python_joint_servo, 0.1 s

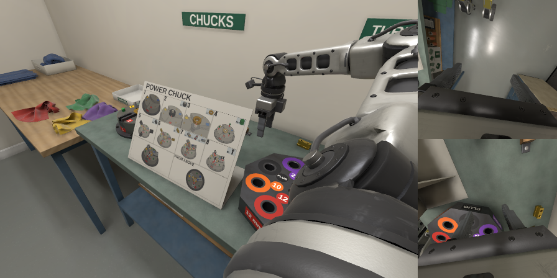R joints 30 107 -50 83 -72 74 -22, 277 -626 1006, -1 1 -100, 2 -100 -1, 64. L joints 154 38 -118 95 138 -103 50, 357 188 1307, 0 0 -100, 0 100 0, 110. Torso joints 469. Base. Head -53 36. Camera 93 -70 1358, 49 -65 -58, -79 -61 0
right.servo_j([0.518, 1.865, -0.871, 1.447, -1.262, 1.295, -0.383])
right.gripper.move(0.064)
left.servo_j([2.681, 0.663, -2.059, 1.653, 2.412, -1.792, 0.869])
left.gripper.move(0.110)
torso.move(0.469)
base.move(0.000, 0.000, 0.000)
head.move(-0.919, 0.621)

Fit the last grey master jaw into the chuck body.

right.servo_j([0.522, 1.873, -0.879, 1.453, -1.255, 1.288, -0.386])
left.servo_j([2.687, 0.667, -2.058, 1.660, 2.413, -1.792, 0.874])
base.move(-0.035, 0.000, 0.000)
head.move(-0.918, 0.620)
